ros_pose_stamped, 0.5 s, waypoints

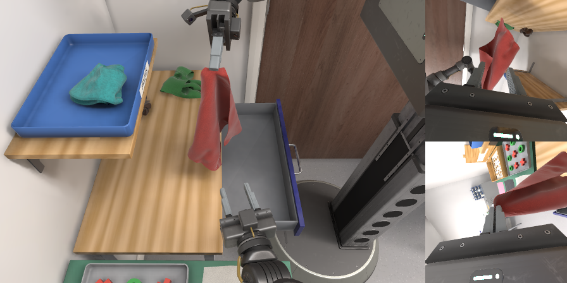R 493 19 1181, 13 91 -41, -6 -40 -91, 2. L 445 203 960, 24 -96 -13, 97 24 -1, 47. Base. Camera 477 516 1557, 3 -61 -79, -100 -2 -2
right_pose: {position: {x: 0.4929, y: 0.0192, z: 1.1812}, orientation: {x: -0.837, y: 0.057, z: -0.038, w: 0.543}}
right_gripper: {position: 0.0023}
left_pose: {position: {x: 0.4449, y: 0.2034, z: 0.9605}, orientation: {x: 0.460, y: 0.593, z: -0.408, w: 0.519}}
left_gripper: {position: 0.0473}
base: {forward: 0.0000, left: 0.0000, turn_left: 0.000}

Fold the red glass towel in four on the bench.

right_pose: {position: {x: 0.4929, y: 0.0191, z: 1.1812}, orientation: {x: -0.837, y: 0.057, z: -0.037, w: 0.543}}
right_gripper: {position: 0.0000}
left_pose: {position: {x: 0.4524, y: 0.1580, z: 0.9737}, orientation: {x: 0.486, y: 0.548, z: -0.452, w: 0.509}}
left_gripper: {position: 0.0443}
base: {forward: -0.0001, left: 0.0000, turn_left: 0.000}
